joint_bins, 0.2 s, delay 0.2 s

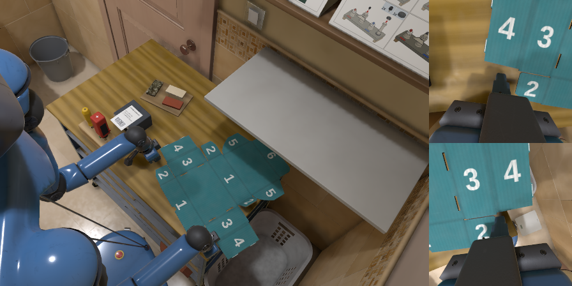R joints -11 -10 106 -2 -80 7, 428 -159 15, 28 1 -96, 6 -100 0, 0. L joints 10 -14 109 2 -79 -7, 402 267 15, 28 1 -96, 6 -100 0, 0. Torso joints 775. Base. Camera 212 -401 1241, 31 43 -85, 87 -49 7

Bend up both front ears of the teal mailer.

125 128 128 127 128 132 1 113 129 127 123 128 142 1 128 128 128 128
